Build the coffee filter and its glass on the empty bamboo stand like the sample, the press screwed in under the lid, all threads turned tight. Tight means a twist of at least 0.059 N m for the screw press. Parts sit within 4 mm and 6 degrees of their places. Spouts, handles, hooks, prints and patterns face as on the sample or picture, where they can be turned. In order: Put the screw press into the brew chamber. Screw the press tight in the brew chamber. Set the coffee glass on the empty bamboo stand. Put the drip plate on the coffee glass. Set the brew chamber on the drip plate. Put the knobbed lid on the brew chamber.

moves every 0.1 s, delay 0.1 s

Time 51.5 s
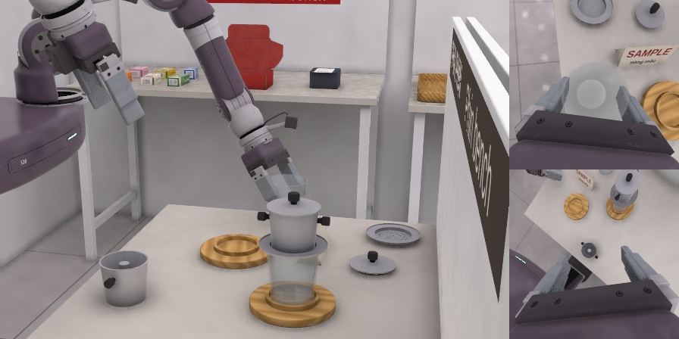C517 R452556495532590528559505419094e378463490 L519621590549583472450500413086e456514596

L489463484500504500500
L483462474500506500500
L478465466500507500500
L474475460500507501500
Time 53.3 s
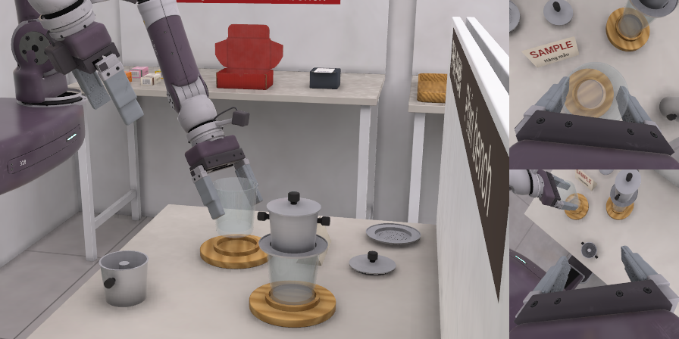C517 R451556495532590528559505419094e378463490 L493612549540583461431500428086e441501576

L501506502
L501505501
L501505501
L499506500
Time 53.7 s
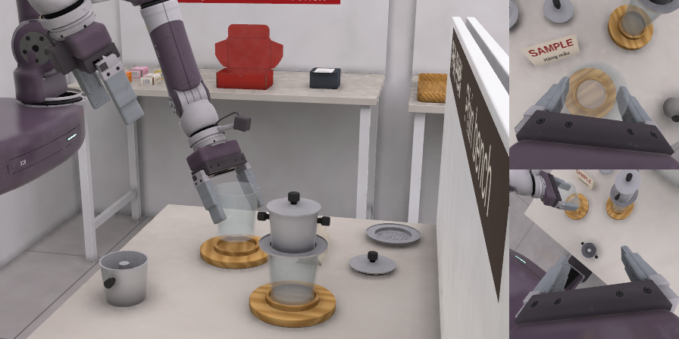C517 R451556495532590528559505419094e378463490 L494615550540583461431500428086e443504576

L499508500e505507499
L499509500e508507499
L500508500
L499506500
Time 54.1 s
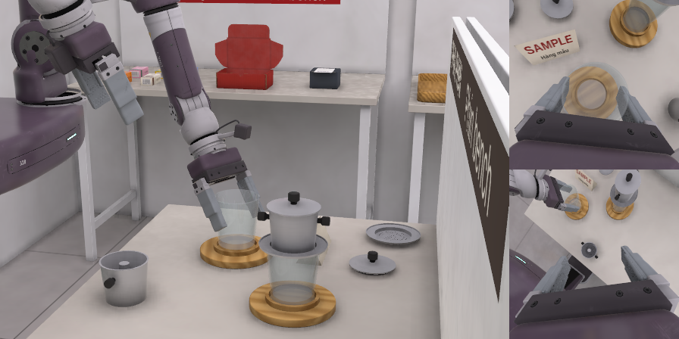C517 R451556495532590528559505419094e378463490 L494619550540583461431500428086e445507576

L498503500
hold
hold
hold
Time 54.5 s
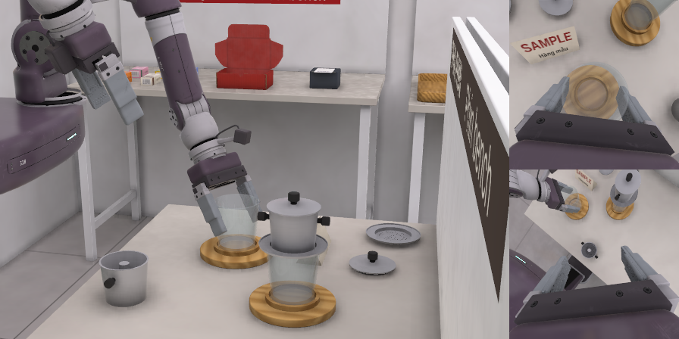C517 R451556495532590528559505419094e378463490 L494620550540583461431500428086e445508576

L500499500
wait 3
L500499500500500500510
hold
L499500500
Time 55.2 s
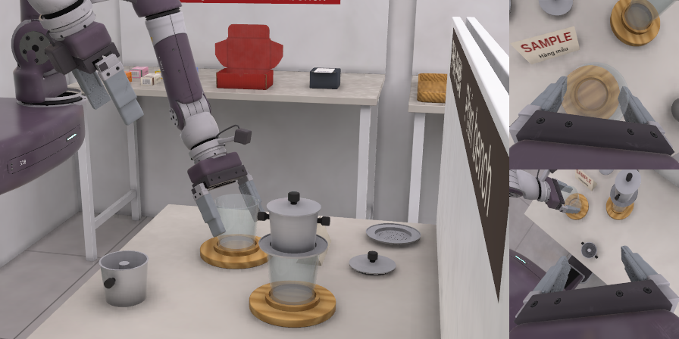C517 R451556495532590528559505419094e378463490 L494620550540583461431500428094e446508576

hold
L498498501
L495496505
Re499500500 L490490509e497489506
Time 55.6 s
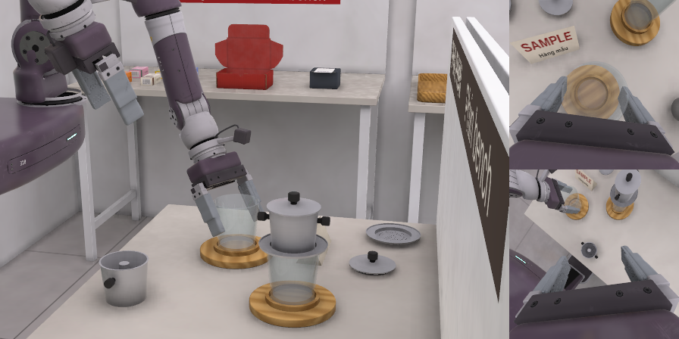C517 R451556495532590529559505419094e378463490 L493620551540583461431500428094e445507577

Re499500500 L485481514e492479508
Re500500500 L484472516e486472510
Re500500499 L488465513e486467508
Re500500501 L498461510500500500500e492464506
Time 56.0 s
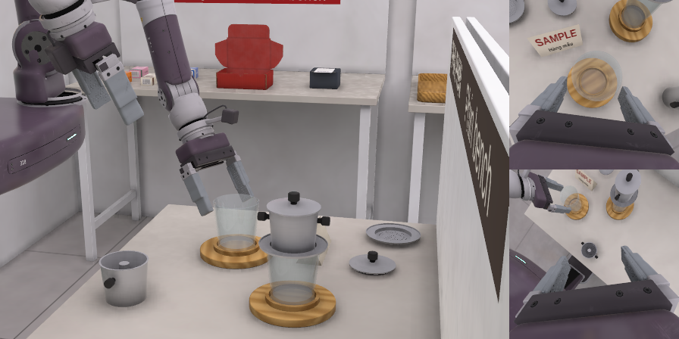C517 R451556495532590529559505419094e378463490 L488608557541583461431500428094e440495580

L515461507500498499500
L530464507499496499500
L539469508499496500500
L544477508499496499460
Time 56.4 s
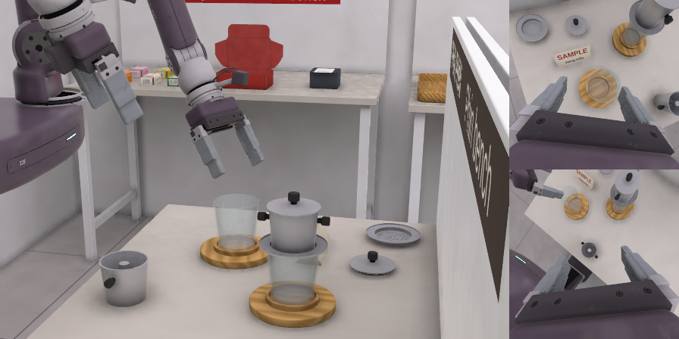C517 R451556495532590529559505419094e378463490 L498593560543582462434500425094e441484582

L547492508500495499460
L548505509500495499461
L548514509499495498500
L547518509499495498500
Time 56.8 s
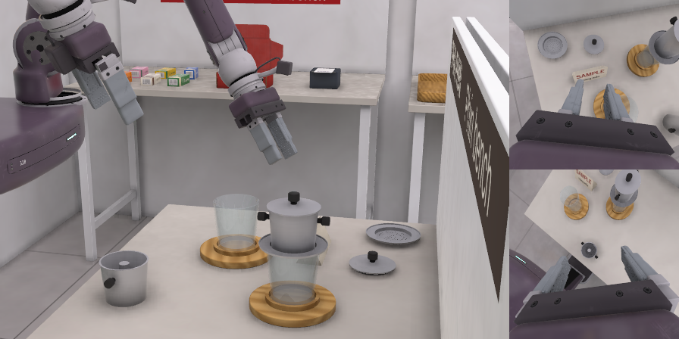C517 R451556495532590528559505419094e378463490 L519594564546581465439500421038e454489583

L546520509500495498500
L546521509500496498500
L546521508499496498500
L546521509499495497500
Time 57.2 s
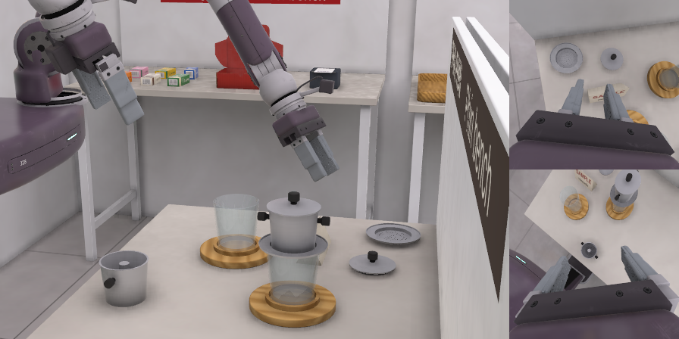C517 R451556495532590528559505419094e378463490 L540604567549581466444499417038e469502585

L546521509500495497500
L544520508500495498500
L540518508500496498500
L534515507500496498500
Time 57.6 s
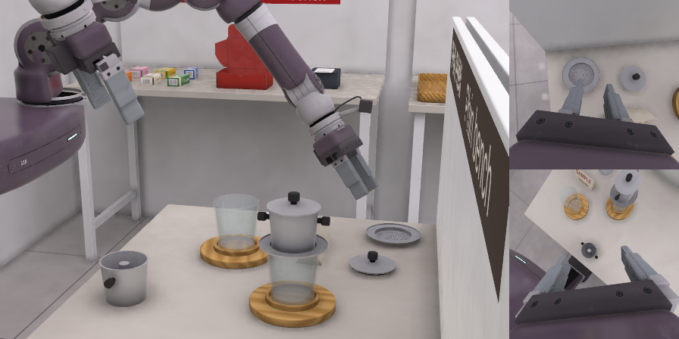C517 R452556495532590528559505419094e378463490 L559613571552580469449500414038e479518586

L524510504499497498500
L514505501
L506501500
hold
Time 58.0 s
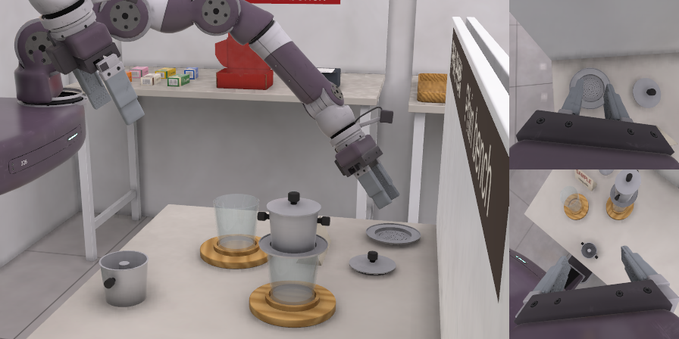C517 R451556495532590528559505419094e378463490 L566617572554579470451499413038e482526586

hold
L500503499
L501509499
L504517498
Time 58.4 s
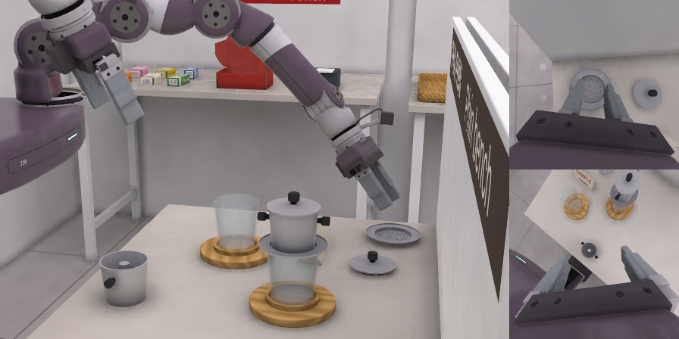C517 R451556495532590528559505419094e378463490 L567619572554579470452500413038e483528586

L506524497501499499500
L505525497
L504520498
L503514498
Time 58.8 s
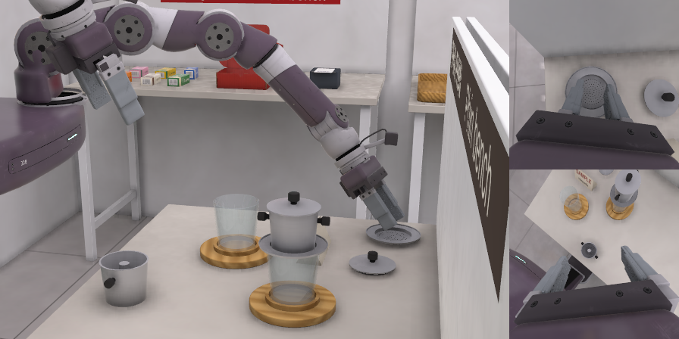C517 R452556495532590528559505419094e378463490 L569629571554579471452501412038e484539585

L502509498
L501504499
hold
hold
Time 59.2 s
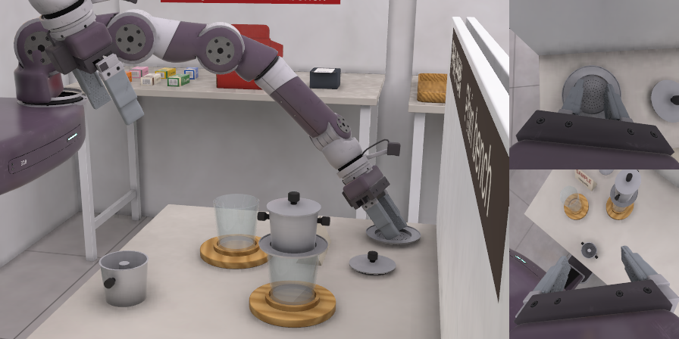C517 R451556495532590528559505419094e378463490 L570632570555579471452501412038e484543585

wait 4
L499498501
hold
hold
hold
L498500499500500500517
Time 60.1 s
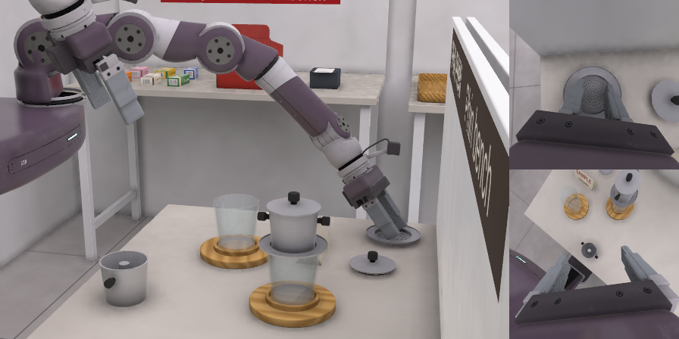C517 R451556495532590528559505419094e378463490 L570632571555579471452501412038e484543585

hold
hold
L499499500
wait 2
L499493500
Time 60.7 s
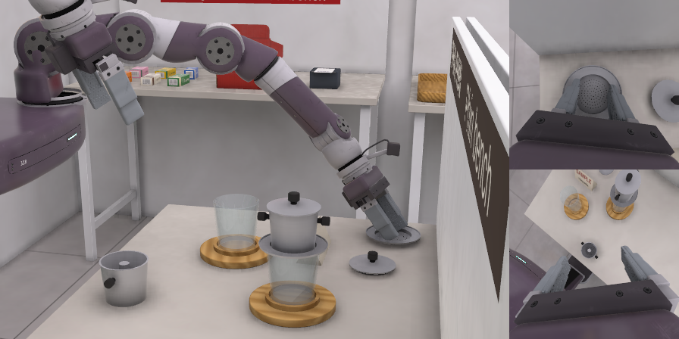C517 R451556495532590528559505419094e378463490 L570632570555579471452501412050e484543585

L497486500
L489475499500501500500
L479467499500503500500
L469463498500504500500
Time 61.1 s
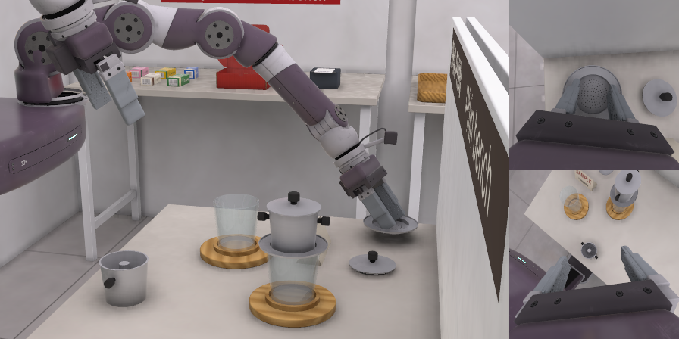C517 R452556495532590528559505419094e378463490 L566623570554578470451501413050e483531585

L462463498500504501500
L458466498500505501500
L455471497500505501500
L452476497500505501500
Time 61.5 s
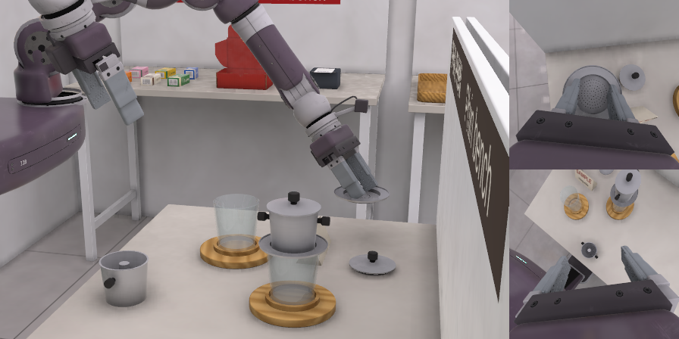C517 R451556495532590529559505419094e378463490 L549608570553578467446501416050e473510586

L450480496500505501500
L448483496499505501500
L448485497499505501500
L447486497500506501500
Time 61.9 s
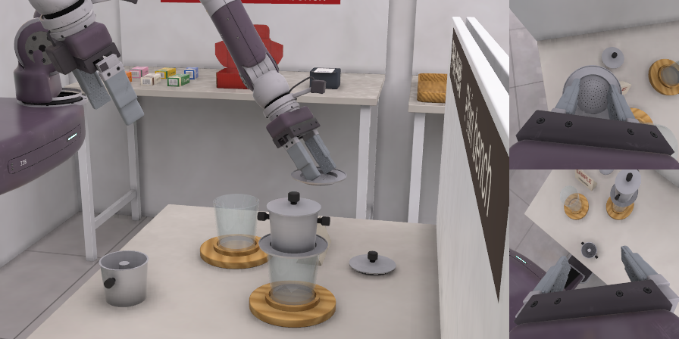C517 R451556495532590529559505419094e378463490 L527600569551578463440501420050e460497587

L447489497500506501500
L447494496500505501500e474483502
L447500497500505501500
L450505497500505501500
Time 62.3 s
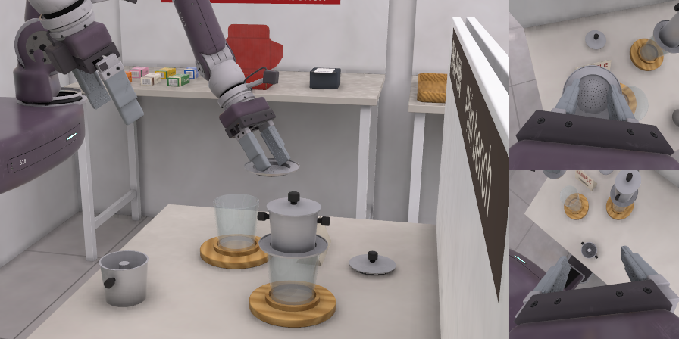C517 R451556495532590528559505419094e379463490 L505597568548578460435502424050e447489587

L457509497499505501500
L469508498
L481506498500502501500
L491503499
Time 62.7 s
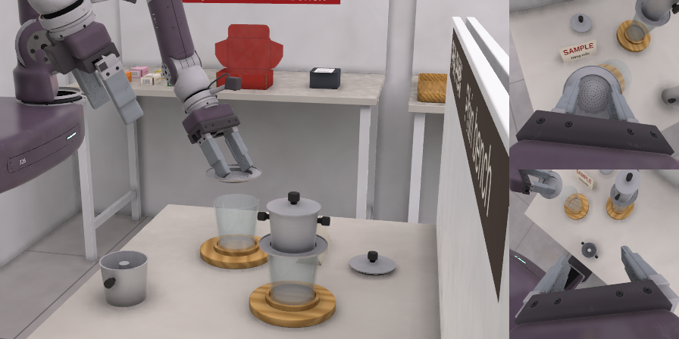C517 R451556495532590528559505419094e379463490 L491600567546578458431501428050e442490588

hold
hold
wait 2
L500500496
L501501490
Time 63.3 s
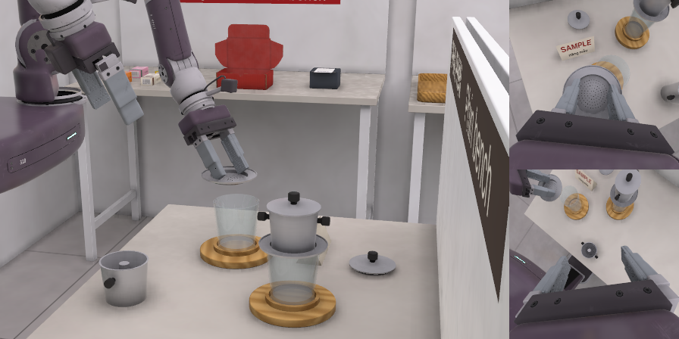C517 R451556495532590528559505419094e378463490 L490601567545579458431501428050e442490588

L504501481
L505501474
L506502471
L506502472
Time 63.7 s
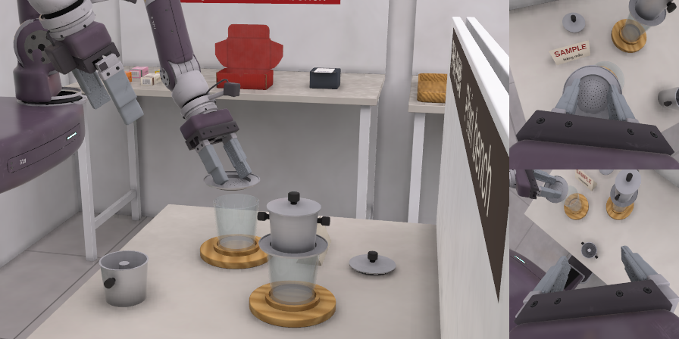C517 R451556495532590528559505419094e378463490 L492602558545579458431501428050e442491581

L503501479
L502500487
L500505495
L500510499
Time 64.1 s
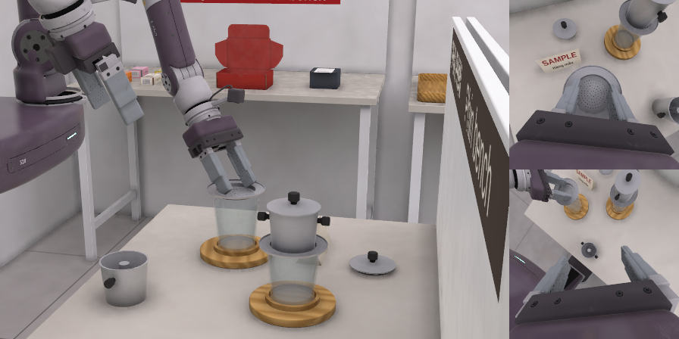C517 R451556495532590528559505419094e378463490 L494603550545579458431501428050e443493577

L500511501
L499510501
L499506500
hold
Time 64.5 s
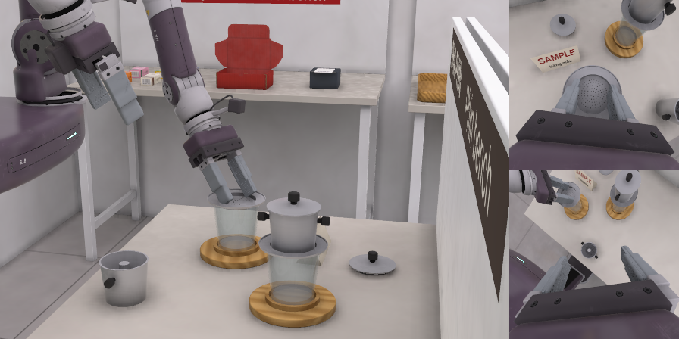C517 R451556495532590528559505419094e378463490 L494607550545579458431501428050e445497577

hold
hold
L499499500500500500496
L499498500500500500490
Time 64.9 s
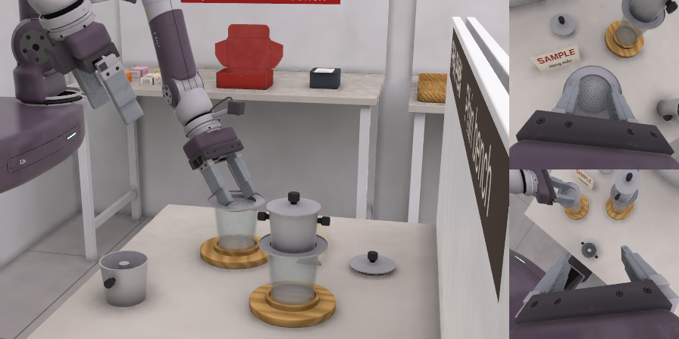C517 R451556495532590528559505419094e378463490 L494607550545579458431501428049e445497577

L500498500500500500496
L500498500
L498494501
L495489500500501500500
